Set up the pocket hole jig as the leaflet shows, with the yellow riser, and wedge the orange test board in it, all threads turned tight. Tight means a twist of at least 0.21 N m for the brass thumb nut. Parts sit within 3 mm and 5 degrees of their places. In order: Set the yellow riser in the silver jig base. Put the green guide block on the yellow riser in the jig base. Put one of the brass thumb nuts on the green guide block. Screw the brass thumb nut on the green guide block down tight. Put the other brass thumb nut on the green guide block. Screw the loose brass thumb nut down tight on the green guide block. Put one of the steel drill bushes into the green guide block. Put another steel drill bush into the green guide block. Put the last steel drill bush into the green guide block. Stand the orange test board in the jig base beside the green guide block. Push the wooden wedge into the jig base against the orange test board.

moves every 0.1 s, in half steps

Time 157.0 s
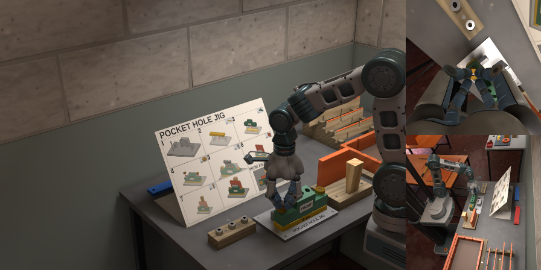C526 R551704562500600500569500573016t500484657i517500657m500518658r482500658e602599531

R501502502500378500500m500498499r502500499
R500500500498378501500
R500500500498378501500m500499500
R500500500500378500500
R500500500500378500500
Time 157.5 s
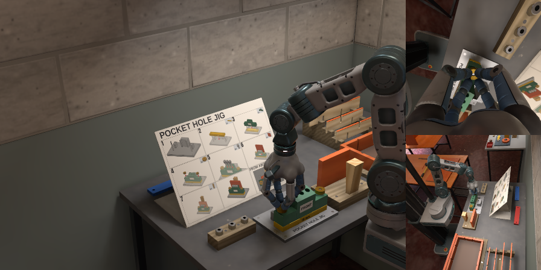C526 R551704562500600500464500593014t500484657i517500657m500517657r484500657e603598533

R500500500500378500500e498498504
R501500502499378498500
R500500500500378500500
R500502500500378500500
R501500502500378500500
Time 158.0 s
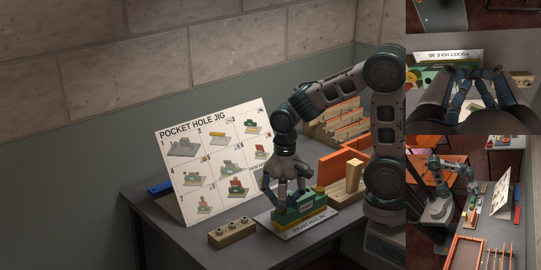C526 R551704562500600500400500509014t500484657i517500657m500517657r484500657e604597535

R500500500500378500500
R498500501500378500500e501500507
R500500500500378500500
R502500499500378500500
R501500502500378500500
